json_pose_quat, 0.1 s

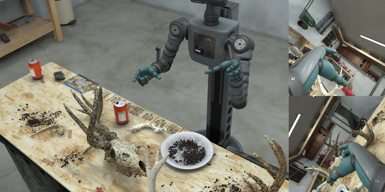R 479 -87 1054, 68 72 17, 72 -69 4, 71, tips 15 -12 123, 15 105 124, 6 43 76, -10 40 70, -21 39 61. L 489 288 1236, 96 -27 12, -19 -88 -44, 96, tips 15 12 123, 21 -106 124, 4 -106 125, -13 -107 122, -28 -104 102. Camera 1544 850 2036, -59 -53 -61, -63 78 -7
{"right": {"position": [0.479, -0.087, 1.054], "rotation": [0.289, -0.585, -0.267, -0.709], "gripper": 0.071, "thumb": [0.015, -0.012, 0.123], "index": [0.015, 0.105, 0.124], "middle": [0.006, 0.043, 0.076], "ring": [-0.010, 0.040, 0.070], "little": [-0.021, 0.039, 0.061]}, "left": {"position": [0.489, 0.288, 1.236], "rotation": [0.068, -0.620, 0.236, -0.745], "gripper": 0.096, "thumb": [0.015, 0.012, 0.123], "index": [0.021, -0.106, 0.124], "middle": [0.004, -0.106, 0.125], "ring": [-0.013, -0.107, 0.122], "little": [-0.028, -0.104, 0.102]}}

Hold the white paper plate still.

{"right": {"position": [0.484, -0.084, 1.046], "rotation": [0.283, -0.600, -0.292, -0.689], "gripper": 0.059, "thumb": [0.015, -0.001, 0.124], "index": [0.015, 0.094, 0.125], "middle": [0.006, 0.044, 0.074], "ring": [-0.010, 0.040, 0.066], "little": [-0.021, 0.039, 0.059]}, "left": {"position": [0.486, 0.285, 1.217], "rotation": [0.073, -0.625, 0.268, -0.730], "gripper": 0.085, "thumb": [0.015, 0.001, 0.124], "index": [0.021, -0.095, 0.125], "middle": [0.004, -0.094, 0.125], "ring": [-0.013, -0.095, 0.122], "little": [-0.028, -0.095, 0.106]}}
